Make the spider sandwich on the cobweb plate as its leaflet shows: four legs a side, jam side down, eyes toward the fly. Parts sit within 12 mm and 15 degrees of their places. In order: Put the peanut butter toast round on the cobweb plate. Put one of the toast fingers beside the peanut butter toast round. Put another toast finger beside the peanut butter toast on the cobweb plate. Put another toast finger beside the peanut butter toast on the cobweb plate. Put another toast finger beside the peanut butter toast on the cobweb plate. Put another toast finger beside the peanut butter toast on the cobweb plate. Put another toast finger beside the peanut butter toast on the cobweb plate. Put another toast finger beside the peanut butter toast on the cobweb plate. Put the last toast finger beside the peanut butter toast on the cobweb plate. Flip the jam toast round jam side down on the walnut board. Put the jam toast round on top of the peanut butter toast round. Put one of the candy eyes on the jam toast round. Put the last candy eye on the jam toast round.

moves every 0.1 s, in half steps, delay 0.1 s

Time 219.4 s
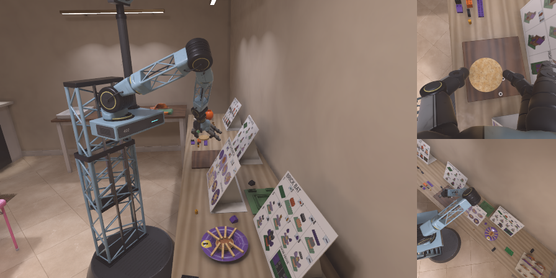C520 R490640665510582556599500483073t500450676i530616665m500546678r470611667e485502544

R518406428506522500500
R518406428504522499500
R519408423504522499500
R520410422506524500500
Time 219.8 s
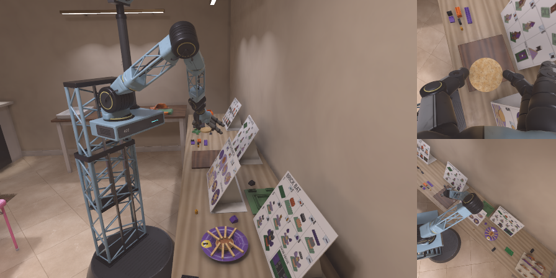C520 R494623652518581556595500470073t500450676i530616665m500546678r470611667e473489533

R520414419504526499500
R522416418504526499500
R522418415504526499500
R520422414504526499500
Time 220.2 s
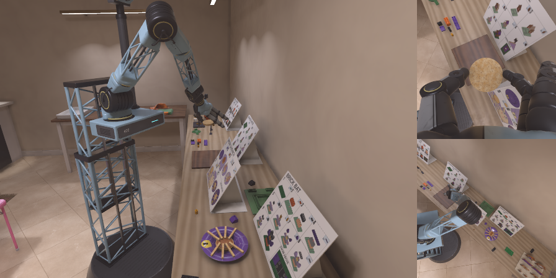C520 R498604634530579554587500451073t500450676i530616665m500546678r470611667e446468521

R520426411504528499500
R520430411503528497500
R518434411503528497500
R518438411503528497500
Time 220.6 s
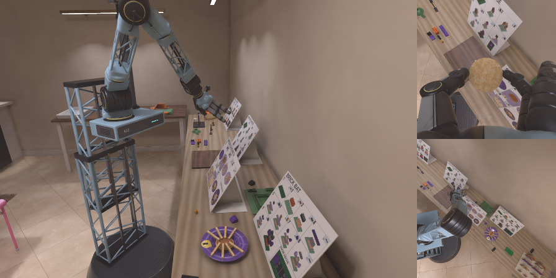C520 R502590616541577548576500435073t500450676i530616665m500546678r470611667e422454520

R519446409503528497500
R519452409503528497500
R518458408501530499500
R516460404501532499500
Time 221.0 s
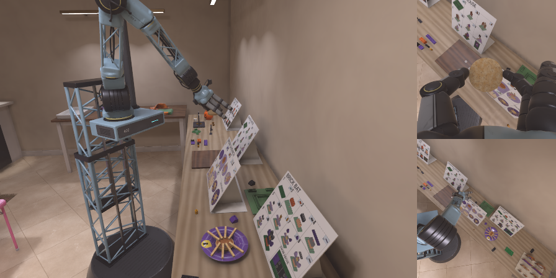C520 R506581600550576542564500423073t500450676i530616665m500546678r470611667e407447523

R513466401501532499500
R515474394501534499500
R515484388501538499500
R513492390500540500500
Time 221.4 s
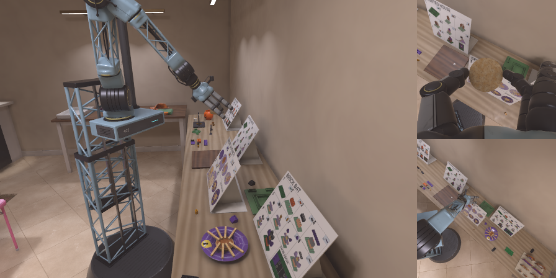C520 R509574579559575530545500411073t500450676i530616665m500546678r470611667e392441529

R512500388499540499500e473506479
R509508391499540499500e484516462
R509518394500542500500e492526439
R506528394499542501500e502534432
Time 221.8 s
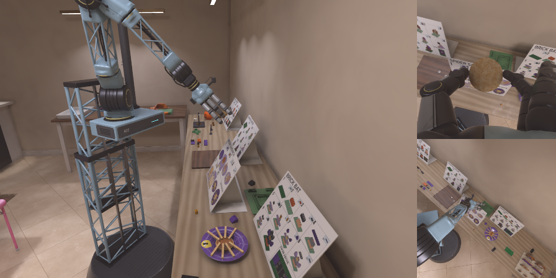C520 R511575557565575513519501402073t500450676i530616665m500546678r470611667e386443524

R506536400499542501500e512540428
R505540407499542501500e521544428
R505546409497544503500e529546430
R502552412499544504500
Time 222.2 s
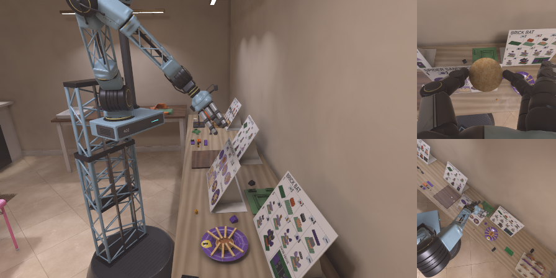C520 R512582536565576494490501401073t500450676i530616665m500546678r470611667e388450510

R502556418500544503500
R501558422500542503500
R501562422499542504500
R502564424499542504500
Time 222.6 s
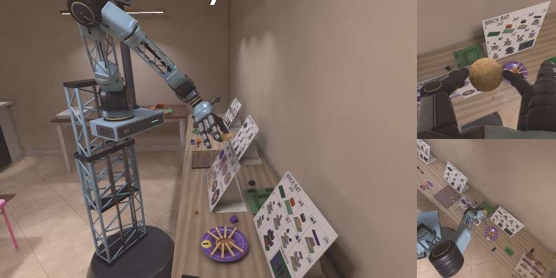C520 R512595517558577475458501409073t500450676i530616665m500546678r470611667e397462496

R502566429500542503500e559562449
R499568432500544503500e560566450
R498570434501544504500e560566456
R501572436501542504500
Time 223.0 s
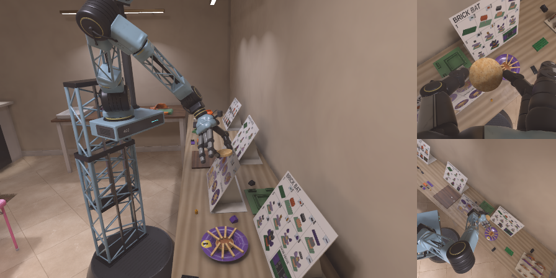C520 R512606504548579462437501423073t500450676i530616665m500546678r470611667e405471488

R502574441501542504500
R501576439501542504500
R499578441501542504500e556574468
R501580442503542503500e552580467
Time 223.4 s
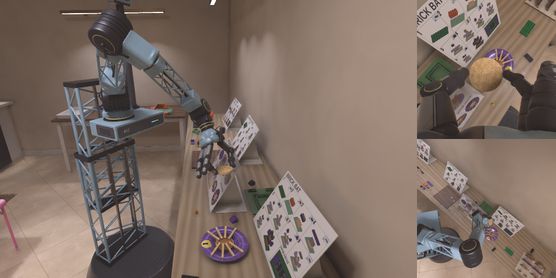C520 R512621491534581451417501444073t500450676i530616665m500546678r470611667e416484481

R501584442503542503500e551582468
R501588442503542503500e549582473
R501592445504542501500e545586474
R500594446504542501500e541590476
